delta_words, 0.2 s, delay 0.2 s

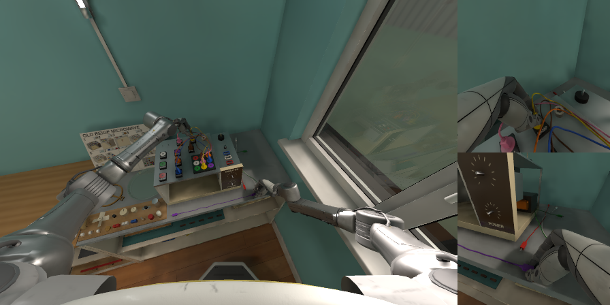R 162 859 422, -48 86 -14, -27 0 96, 1, tips 16 37 135, 17 62 136, 7 47 80, -11 44 71. L -216 585 649, 44 90 2, 0 2 -100, 0, tips 17 -40 135, 17 -61 137, 7 -49 68, -11 -46 60. Base. Head 0 49. Camera 1636, 0 75 66, 100 0 0

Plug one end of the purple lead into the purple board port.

R left 1 down 2 tipaway 0 close 1t502520494i503483494m500500494r500500495 L down 8 near 1 tipaway 0t504466484i507535483m500500501r500500500 B500500500 E499500
